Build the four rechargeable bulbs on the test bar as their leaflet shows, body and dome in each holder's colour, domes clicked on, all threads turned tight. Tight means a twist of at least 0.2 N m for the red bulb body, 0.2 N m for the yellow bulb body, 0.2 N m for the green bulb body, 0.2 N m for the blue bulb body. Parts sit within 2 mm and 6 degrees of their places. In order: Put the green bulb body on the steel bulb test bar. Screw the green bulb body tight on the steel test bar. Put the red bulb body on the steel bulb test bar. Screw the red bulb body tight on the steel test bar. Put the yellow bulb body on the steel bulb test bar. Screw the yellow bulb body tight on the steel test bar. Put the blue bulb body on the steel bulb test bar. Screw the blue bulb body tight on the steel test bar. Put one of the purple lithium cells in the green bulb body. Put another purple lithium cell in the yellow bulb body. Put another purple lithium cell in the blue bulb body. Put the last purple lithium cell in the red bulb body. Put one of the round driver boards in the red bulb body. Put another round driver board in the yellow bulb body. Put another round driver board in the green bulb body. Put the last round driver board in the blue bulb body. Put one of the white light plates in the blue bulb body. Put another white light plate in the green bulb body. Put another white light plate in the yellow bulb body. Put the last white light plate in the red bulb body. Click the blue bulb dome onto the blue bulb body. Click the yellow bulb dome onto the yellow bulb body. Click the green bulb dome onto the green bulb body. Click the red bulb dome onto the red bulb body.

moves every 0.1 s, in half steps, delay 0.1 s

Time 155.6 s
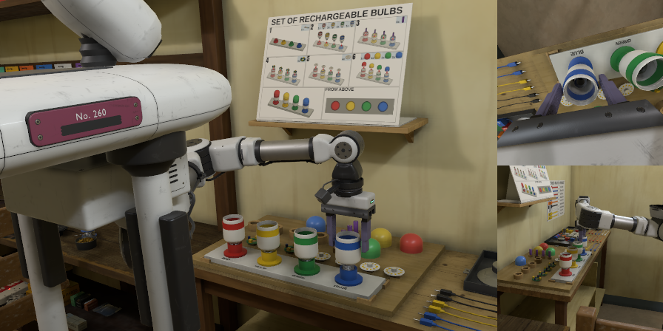C513 R548617517500600500416500555068e464566546

R499500502500398500500
R500500500500392500500
R500500500500392500500
R500500500500394500500
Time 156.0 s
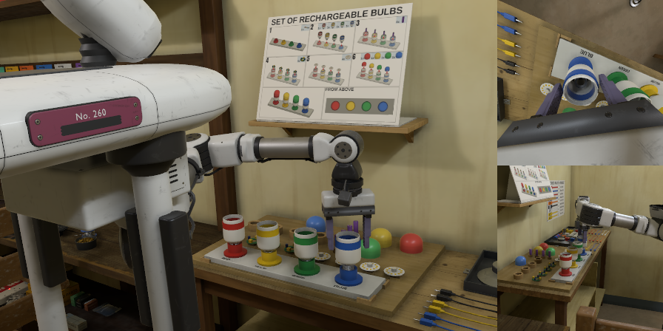C513 R548617517500600500400500494068e463562545

R500500500500394500500
R500500500500392500500
R500500500500392500500
R500500500500394500500
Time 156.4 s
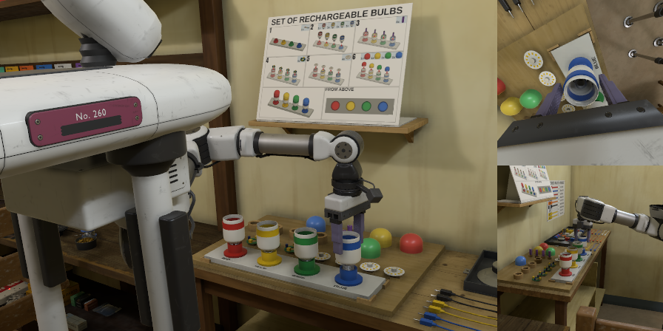C513 R548617517500600500442500419068e463556544

R500500500500394500500
R499500502500392500500
R500500500500392500500e499494497
R500498500500394500500e501510503
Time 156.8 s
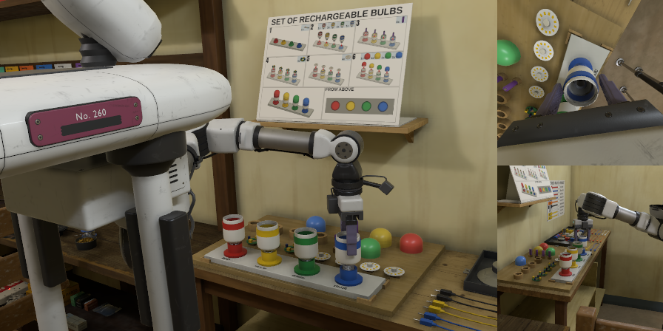C513 R548617517500600500516500401068e462551542

R500500500500394500500
R499500502500392500500e500500500
R500500500502392501500e501506503
R500500500500400500500
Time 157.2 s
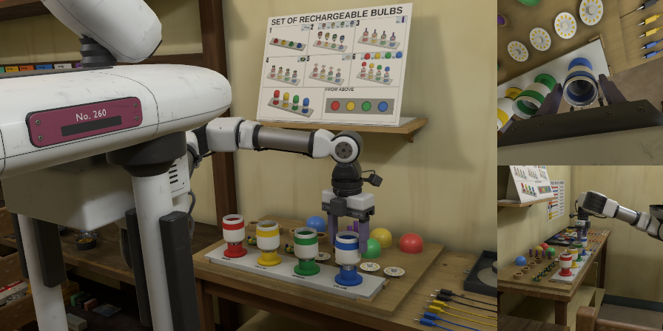C513 R548617517500600500575500434068e462551542

R500500500500438500500
R500500500500476500500
hold
R500500500500500500486
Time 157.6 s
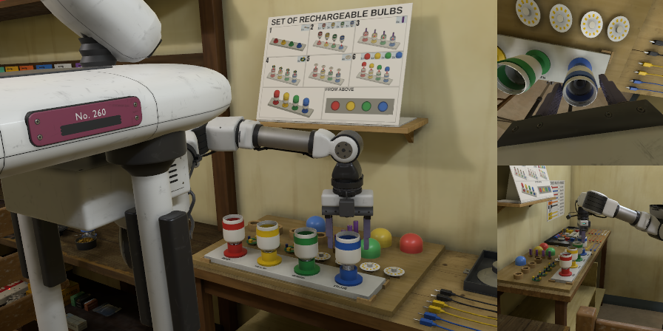C513 R548617517500600500597500476068e462551542

hold
hold
hold
R503500499500508500500
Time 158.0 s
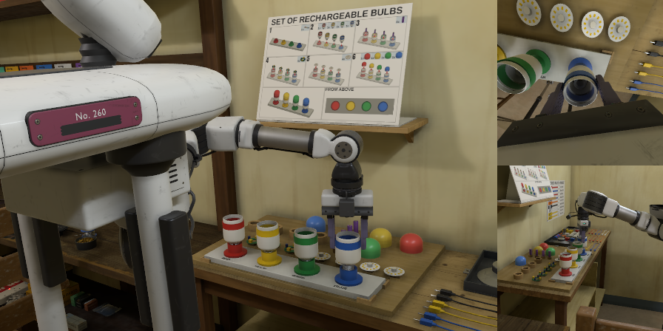C513 R548617517500600500597500476057e462550542

R503500499500544500500
R503500499500582500500
R503502499500602500500
R500502500500608500500
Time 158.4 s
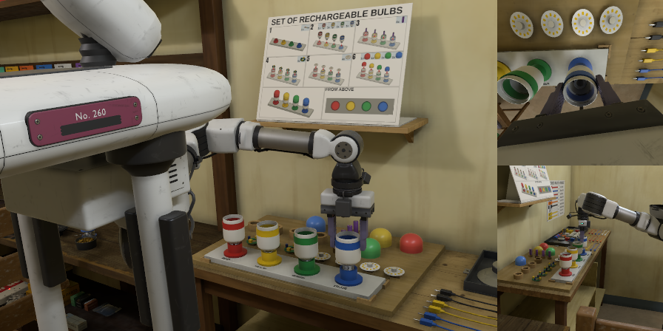C513 R548617517500600500586500449057e463553543

R500502500500608500500
R500502500500606500500
R500502500500606500500
R500502500499606502500e506534507
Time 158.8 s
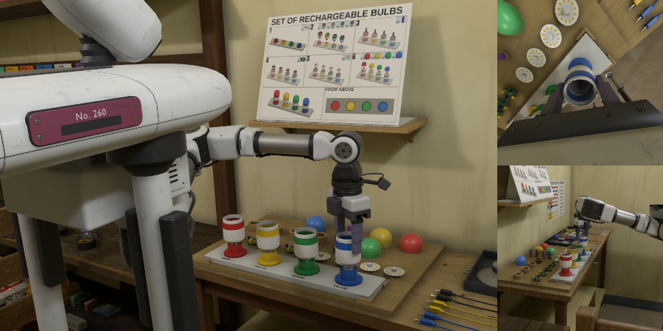C513 R548617517500600500525500403057e463558544

R500502500499606502500
R500502500498606499500
R500502500498606499500
R499502502500604500500
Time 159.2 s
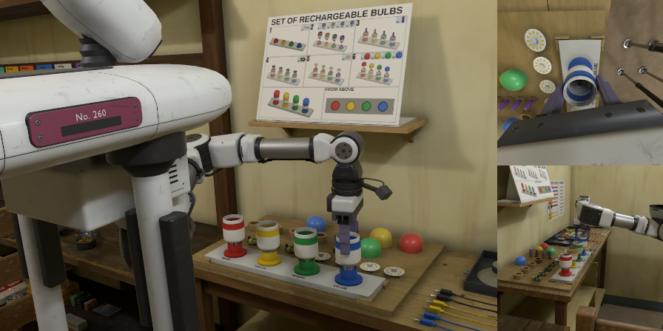C513 R548617517500600500450500413057e464564546

R501502503499604502500
R501502503499606502500
R501502503498606499500
R501502503498606499500
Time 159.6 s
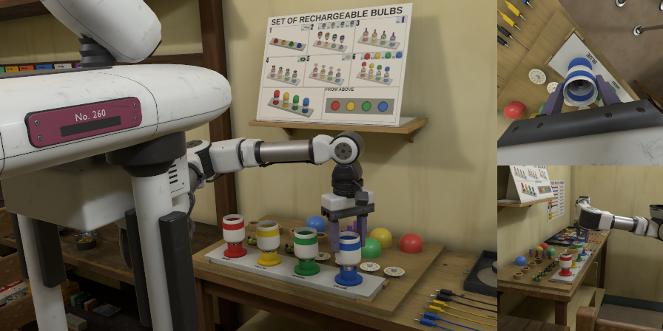C513 R548617517500600500402500482057e464569546

R501502503500606500500
R503502503500606500500
R503502503500606500500
R504502502500604500500
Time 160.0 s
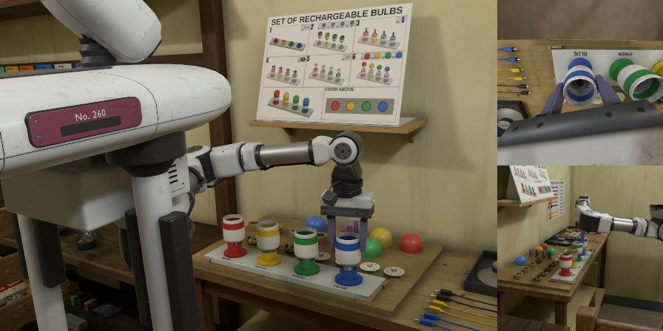C513 R548617517500600500417500556057e465572546

R504504502501604498500
R504504502499606497500
R504504502498606499500
R504504500498598499509
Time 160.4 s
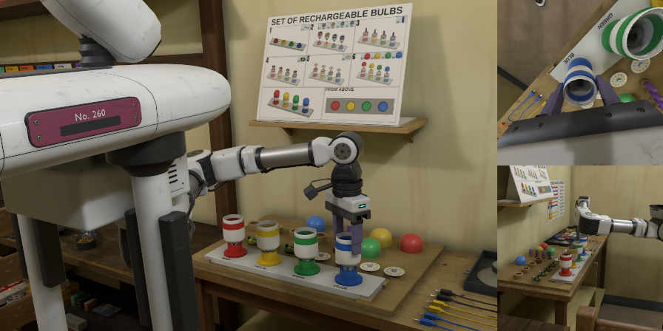C513 R547617517500600500471500596057e465574547

R504504500498562499500
R504502500499524497500
hold
R500500500500492500500
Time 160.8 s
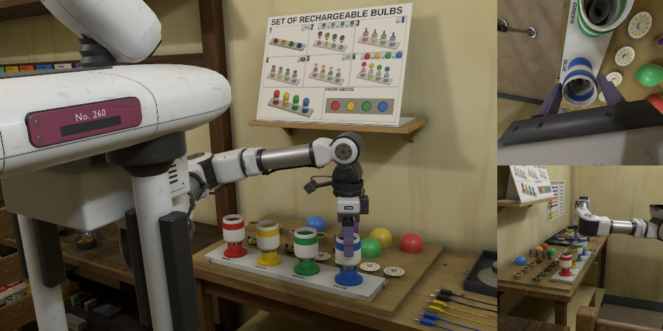C513 R548618517500600500518500598066e465575547

R500500500500454500500
R500500500500412500500e494466498
R500500500500390500500
R500498500500386500500
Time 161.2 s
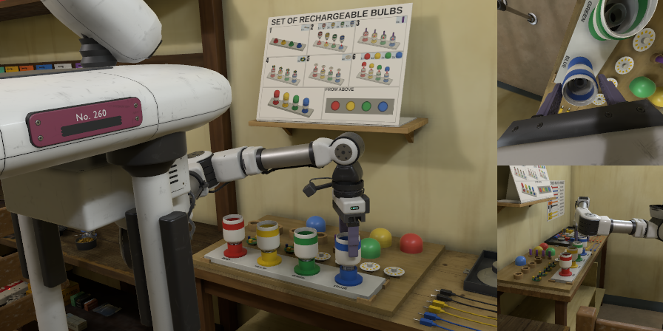C513 R548618517500600500485500599066e465573546

R500500500500388500500
R499500502500388500500
R500500500500386500500
R500498500500386500500
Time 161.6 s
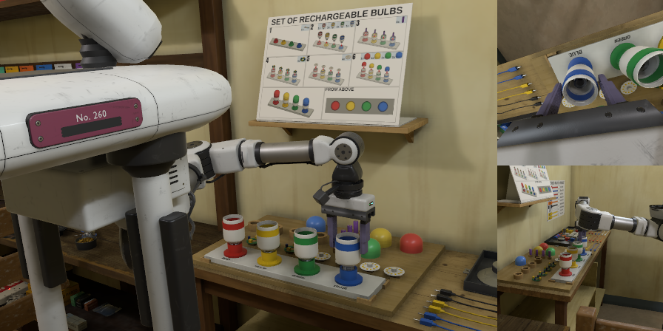C513 R548618517500600500417500556066e464567546

R500500500500386500500
R500500500500388500500
R500500500500388500500
R500500500500386500500
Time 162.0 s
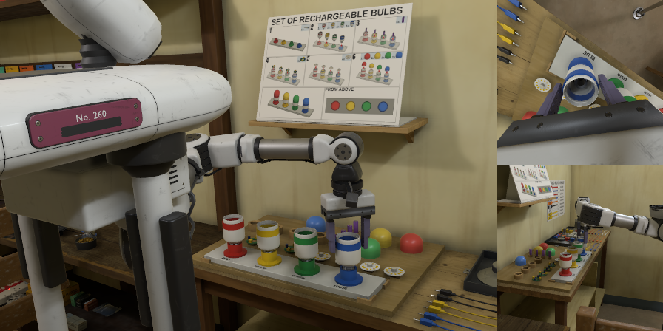C513 R548618517500600500403500476066e463563545

R500500500500386500500e499486497
R500498500500388500500
R500500500500388500500
R500500500502386501500
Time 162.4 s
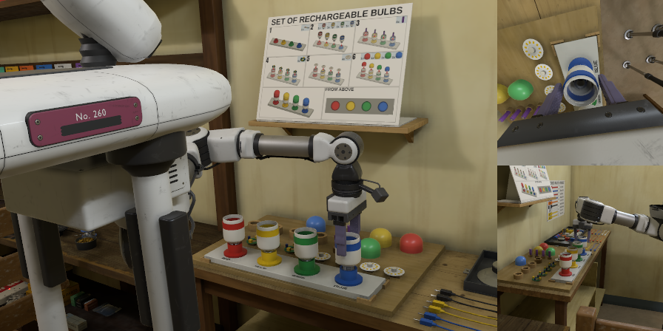C513 R548618517500600500452500412066e463559544

R500500500500386500500
R500498500500386500500
R499500502500386500500e499480493
R500500500500388500500e500490496
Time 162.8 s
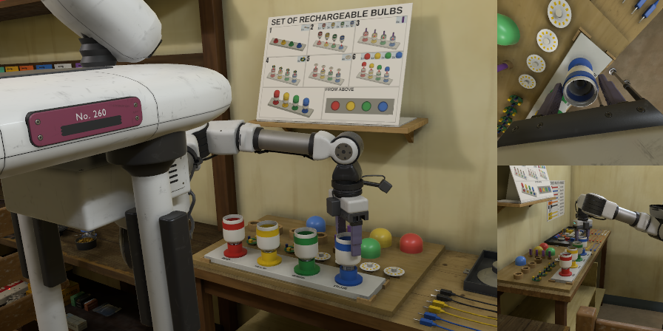C513 R548618517500600500542500409066e463551542

R502500501500388500500e500512504
R500500500500386500500e500512504
R500500500500386500500
R500500500502394501500e500502500
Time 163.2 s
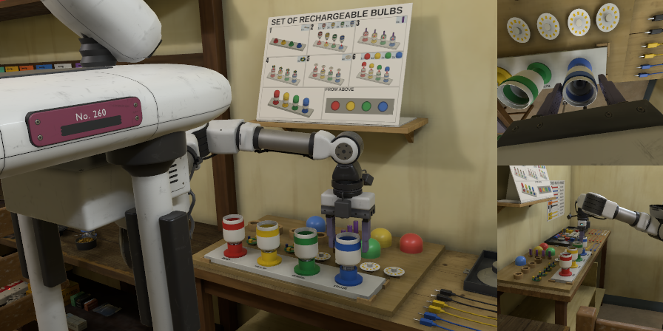C513 R548618517500600500592500460066e463552543

R500498500502434501500
R500500500500476500500e500514504
hold
hold
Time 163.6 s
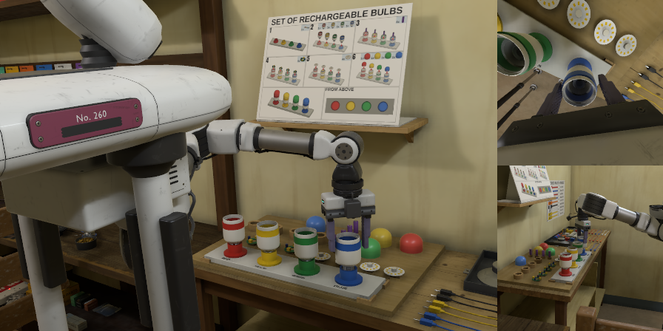C513 R548618517500600500600500510066e463554543

R500500500500454500500
R500500500500408500500
R500500500500388500500
R500500500500394500500
